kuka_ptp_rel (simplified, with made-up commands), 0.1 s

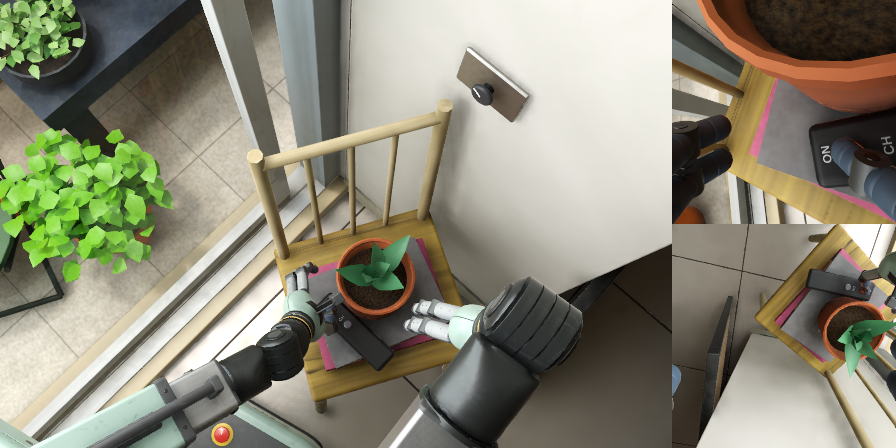R joints 9 110 96 0 -110 -99, 528 -246 914, 0 0 -100, 0 100 0, 126, tips 0 -75 146, 12 74 147, -12 74 147. L joints -29 61 53 -33 -37 109, 545 -16 546, 55 6 -83, -43 -83 -35, 62, tips 0 38 144, 12 -41 146, -12 -41 146. Torso joints 470. Camera 404 -133 1657, 23 13 -96, 48 -88 0

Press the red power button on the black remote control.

L: GRIP(66.4)
